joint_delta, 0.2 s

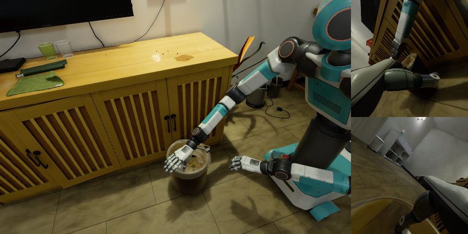R joints 45 33 -46 67 -20 6 59, 685 -177 271, 44 24 -87, 77 41 50, 93, tips 13 -7 124, 26 135 98, 4 144 103, -17 137 98, -37 118 85. L joints 8 18 -45 103 1 -16 -2, 377 -84 273, 28 -31 -91, -61 67 -42, 54, tips 81 -23 103, 23 -98 120, 4 -86 126, -17 -87 122, -34 -81 106. Torso joints 33. Camera 819 377 1120, -19 -75 -64, -96 29 -6

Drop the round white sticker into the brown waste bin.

R503498499495500503500500t501500500i500500500m500499500r500500500l500500500 L500501501499501501501490t495502504i499510502m501516498r502515500l504512502
